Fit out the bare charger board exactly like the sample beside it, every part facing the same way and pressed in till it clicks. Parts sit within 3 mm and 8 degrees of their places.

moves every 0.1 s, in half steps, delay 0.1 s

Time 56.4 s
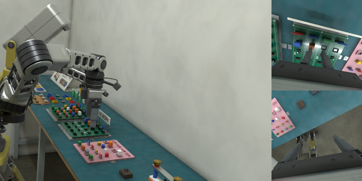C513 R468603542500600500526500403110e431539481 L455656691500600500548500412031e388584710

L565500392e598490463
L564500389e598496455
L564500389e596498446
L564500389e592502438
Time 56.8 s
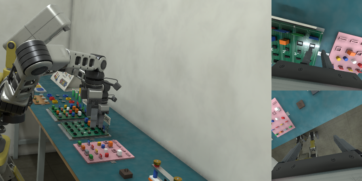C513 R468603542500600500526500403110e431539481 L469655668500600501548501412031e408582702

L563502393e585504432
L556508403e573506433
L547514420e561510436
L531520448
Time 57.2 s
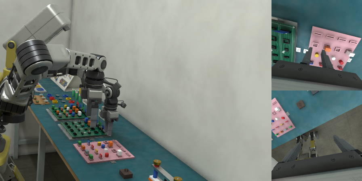C513 R468603542500600500526500403110e431539481 L482656646500600500548501412031e427582688

L515522475
L504516493
hold
L500500500
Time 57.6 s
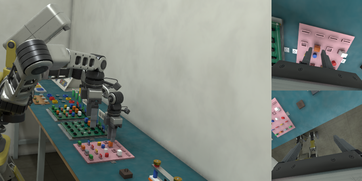C513 R468603542500600500526500403110e431539481 L486660638500600500548500412031e432585682

hold
hold
L500512500
L502524499
L502528499
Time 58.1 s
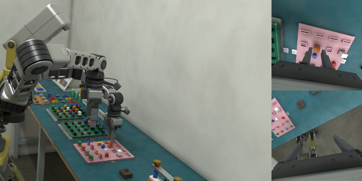C513 R468603542500600500526500403110e431539481 L486662638500600500548500412031e432585682

L500526500
L500518500
L500512500
L500506500
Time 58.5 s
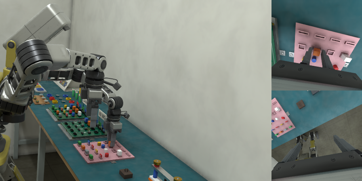C513 R468603542500600500526500403110e431539481 L486666638500600500548500412031e433588681

hold
hold
L500500500500500500469
hold
hold
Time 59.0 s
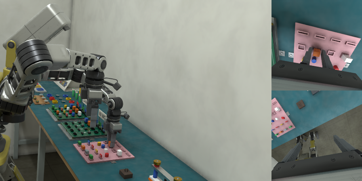C513 R468603542500600500526500403110e431539481 L486667638500600500548500412020e433589681

hold
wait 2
L500482500
L499466504
L487458523
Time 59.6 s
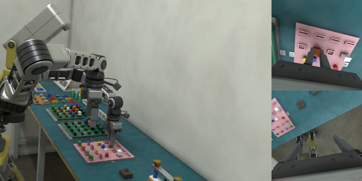C513 R468603542500600500526500403110e431539481 L486664638500600500548500412020e433588681

L473462546
L456474575
L442488596
L435498607
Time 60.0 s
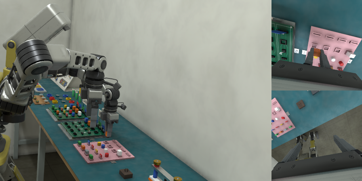C513 R468603542500600500526500403110e431539481 L479658650500600500548500412020e425584690

L437500609e410490562
L437500607
L438500603
L446502591
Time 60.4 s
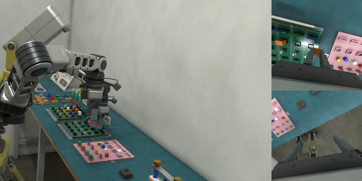C513 R468603542500600500526500403110e431540481 L466658673501600500548500412020e406583703

L457510573
L475516545
L488520522
L496514507
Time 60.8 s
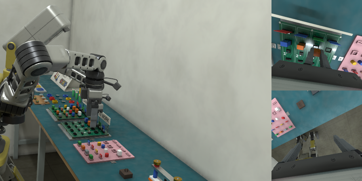C513 R468603542500600500526500403110e431540481 L458660686500600500547500412020e393584709

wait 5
L500500500
hold
hold
L500504500
L500508500
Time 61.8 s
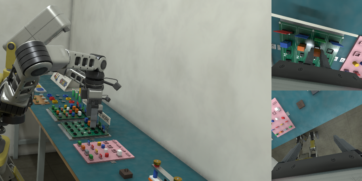C513 R468603542500600500526500403110e431540481 L458661687500600500548500412020e392585709

L500512500
L500512500
L498516499
L496524499499500502500
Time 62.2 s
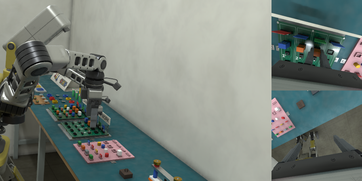C513 R468603542500600500526500403110e431540481 L458663687500600500548500412020e393586709

L494538500
L491552502499500504500
L489554501
L491544502
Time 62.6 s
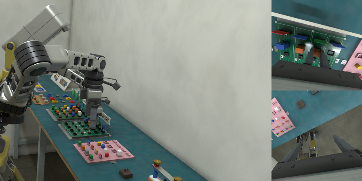C513 R468603542500600500526500403110e431540481 L458665686500600501548500412020e393586709

L494528500
L496512501499500502500
L498502499
L500498500
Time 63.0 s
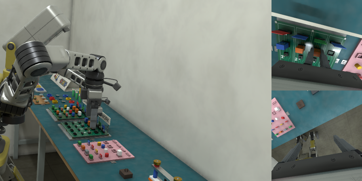C513 R468604542500600500526500403110e431540481 L458665686500600501548500412020e393587709

hold
L500496500
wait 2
L500498500500500500511
L500496500
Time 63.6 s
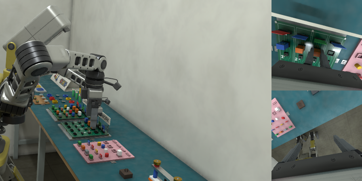C513 R468603542500600500526500403110e431540481 L458665686500600500548500412020e393587709

L500480500
L501462498
L508446486
L520442466
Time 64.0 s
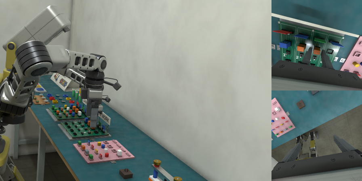C513 R468603542500600500526500403110e431540481 L458660686500600500548500412031e392585709

L540458432e558476479
L555478405e582478467
L563492391e596484454
L562498389
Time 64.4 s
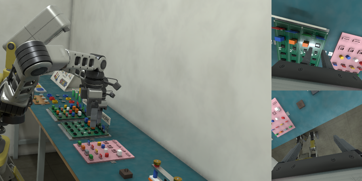C513 R468603542500600500526500403110e431540481 L466651673500600501548500412031e402581705

L562500389
L565502387
L565500387
L564502389
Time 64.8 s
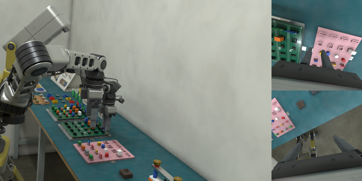C513 R468603542500600500526500403110e431540481 L479651650500600500548501412031e423580692

L564502389
L563508391e564508397
L555524405
L543538427
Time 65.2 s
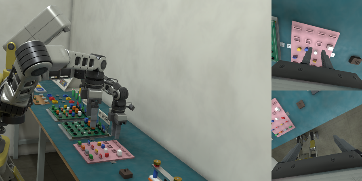C513 R468603542500600500526500403110e431540481 L493652626499600500548501412031e439582671

L524542459
L511534484
L502520499
hold
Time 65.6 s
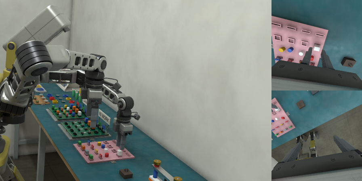C513 R468603542500600500526500403110e431540481 L499659615500600500548501412031e444588659

hold
hold
hold
L502510501
L502522501
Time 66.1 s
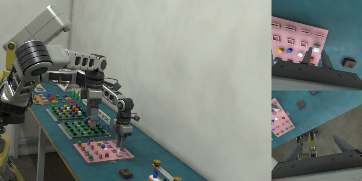C513 R468603542500600500526500403110e431540481 L499660616500600500548500412031e444588659

L500528500
L498526499
L500518500
L500512500
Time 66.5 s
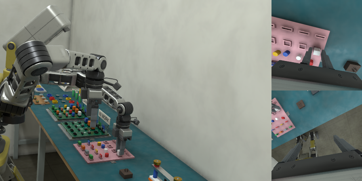C513 R468603542500600500526500403110e431540481 L499666616500600500548500412031e444591659

L500506500
hold
hold
L500500500500500500469
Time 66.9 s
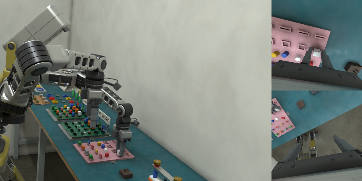C513 R468603542500600500526500403110e431540481 L499667616500600500548500412031e444592658

hold
hold
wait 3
L500484500
L497466503
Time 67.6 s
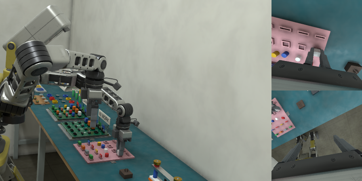C513 R468603542500600500526500403110e431540481 L499667616500600500548500412020e444592658

L488456522
L475460547
L458474578
L444488597
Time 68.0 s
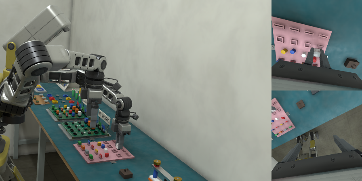C513 R468603542500600500526500403110e431540481 L496659620501600500548500412020e442587665

L437498607
L437500607
L437500607e425490585
L439500608e421490576
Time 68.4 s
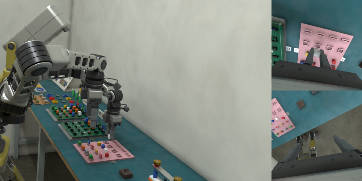C513 R468603542500600500526500403110e431540481 L484657642501600500548500412020e429584686

L439500608e414492570
L440502604e415498559
L446504591e423502547
L457510573e439506533
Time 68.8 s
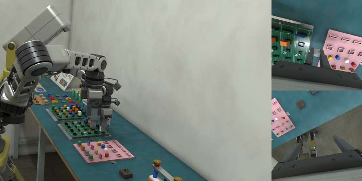C513 R468603542500600500526500403110e431540481 L471657664501600500548500412020e411582701

L475514545
L488518520
L496514505
L499506502
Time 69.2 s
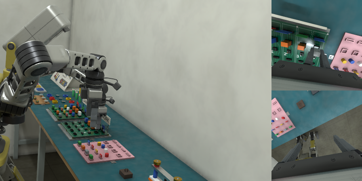C513 R468603542500600500526500403110e431540481 L464660675500600500548500412020e402584705

hold
hold
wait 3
L500504500
L500508500
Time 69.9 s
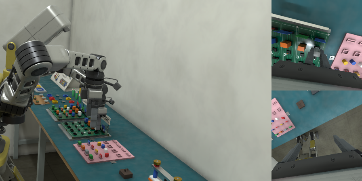C513 R468603542500600500526500403110e431540481 L464661675500600500548500412020e402584705

L500512500
L500512500
L498516499
L496522499499500502500
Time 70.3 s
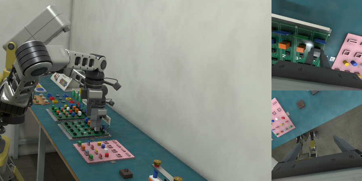C513 R468603542500600500526500403110e431540481 L464663675500600500548500412020e403585705

L494538500
L491552502499500504500
L491548502
L491544502
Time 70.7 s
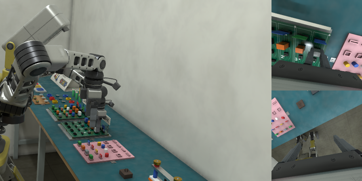C513 R468603542500600500526500403110e431540481 L464664675500600500548500412020e403586705

L493528502
L498510501499500502500
L499502502
L500498500
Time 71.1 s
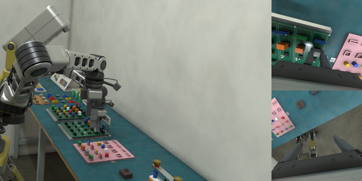C513 R468604542500600500526500403110e431540481 L464664675500600500548500412020e403586705

L500496500
hold
L500496500500500500500
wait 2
L500498500500500500511
L500496500
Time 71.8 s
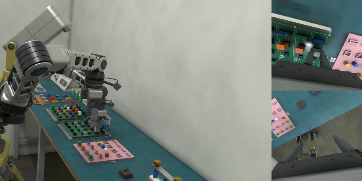C513 R468603542500600500526500403110e431540481 L464664675500600500548500412020e403586705

L500480500
L501462498
L505454483
L513458462e520474489
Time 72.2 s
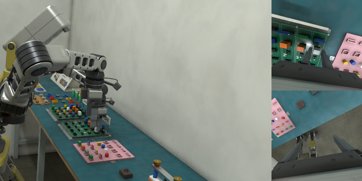C513 R468603542500600500526500403110e431540481 L464660675500600500548500412031e402585705

L527474426
L537488396500500500497
L540498380
L541500376
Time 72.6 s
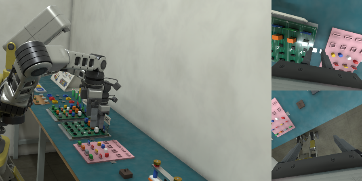C513 R468603542500600500526500403110e431540481 L469654661500600500548500412028e412581700

L541504376
L541510381e579500418
L535524396e565512425
L527538418e549526437
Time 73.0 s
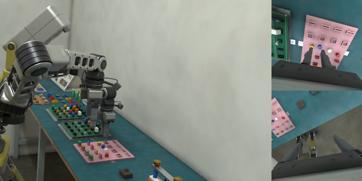C513 R468603542500600500526500403110e431540481 L478655635500600500548500412028e429581685

L515542452e531524457
L507534481e514516479
L503518497e504508495
Le499508502
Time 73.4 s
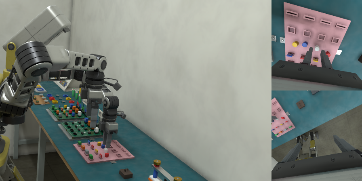C513 R468603542500600500526500403110e431540481 L482662623500600500548500412028e437585675

L499500502500500500500
hold
hold
hold
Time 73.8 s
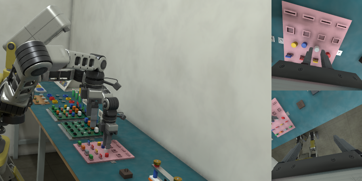C513 R468603542500600500526500403110e431540481 L482663623500600500548500412028e437586675

L500510500
L500520500
L500524500
L500520500
L500516500
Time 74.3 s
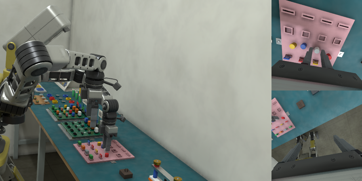C513 R468603542500600500526500403110e431540481 L482666623500600500548500412028e437588675

L500510500
hold
hold
L500500500500500500472
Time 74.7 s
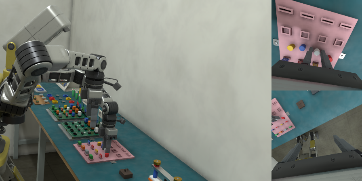C513 R468603542500600500526500403110e431540481 L482669623500600500548500412028e437589674

hold
hold
hold
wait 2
L498480501
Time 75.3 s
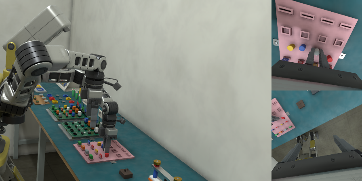C513 R468603542500600500526500403110e431540481 L482669623500600500548500412016e437589674

L493460509
L480446536
L462448568
L448464598
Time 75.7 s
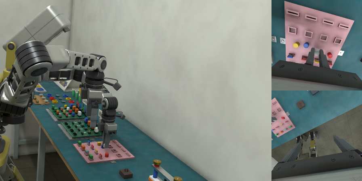C513 R468603542500600500526500403110e431540481 L480662626500600500548500412016e435585678

L440484612e416480587
L434498619
L434500619
L434500619
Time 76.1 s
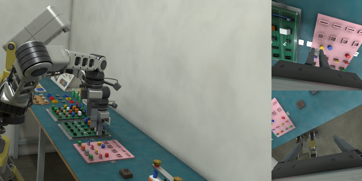C513 R468604542500600500526500403110e431540481 L468657649500600500548500412016e417581696

L434500619
L436500619
L437502615e390508532
L442504604e405510519
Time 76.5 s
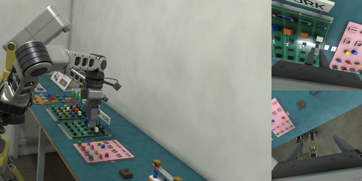C513 R468603542500600500526500403110e431540481 L454657674500600500548500412016e393583709

L451508586e420508511
L470516556
L486520527
L495514511
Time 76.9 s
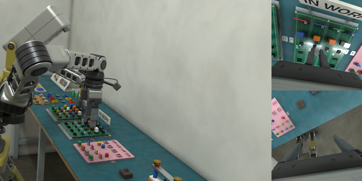C513 R468604542500600500526500403110e431540481 L443659692500600500548500412016e376585711

hold
hold
hold
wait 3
L501504498
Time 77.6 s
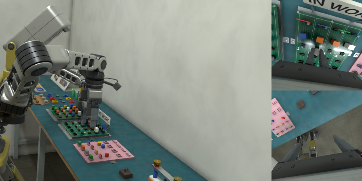C513 R468603542500600500526500403110e431540481 L443660693500600500548500412016e376586711

L501508498
L500510500
L500510500
L500510500
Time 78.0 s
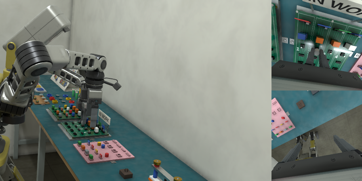C513 R468603542500600500526500403110e431540481 L443662693500600500548500412016e376586712

L500508500
hold
hold
hold
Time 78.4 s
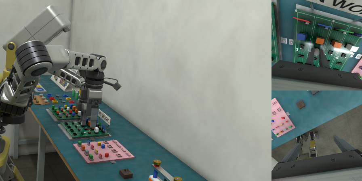C513 R468603542500600500526500403110e431540481 L443663693500600500548500412016e377586711

L500508500
L500516500
L498526499499500502500
L494536500
L494538500
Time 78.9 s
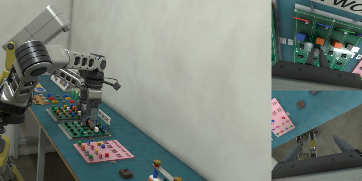C513 R468603542500600500526500403110e431540481 L443664693500600500548500412016e377586711

hold
L496520499
L500506500
L500498500
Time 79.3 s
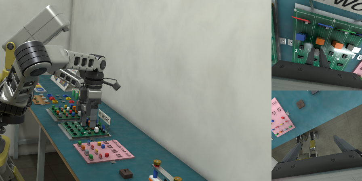C513 R468604542500600500526500403110e431540481 L443665693500600501548500412016e377587711

L502492501500500500500
L502490499
hold
hold
hold
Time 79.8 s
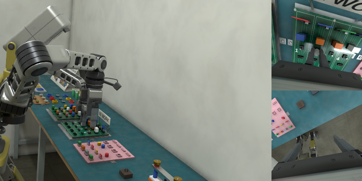C513 R468603543500600500526500403110e431540481 L443665693499600500548500412016e377587711

L502494501501500498512
L502494499
L503476497
L503462490499500502500
L516456463
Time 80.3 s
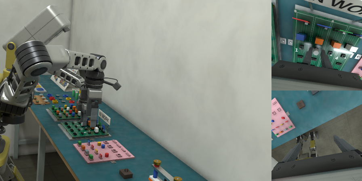C513 R468603542500600500526500403110e431540481 L443663693500600500548500412028e377586711

L534464429
L548480401e585478486
L556492387e604476475
L558498381
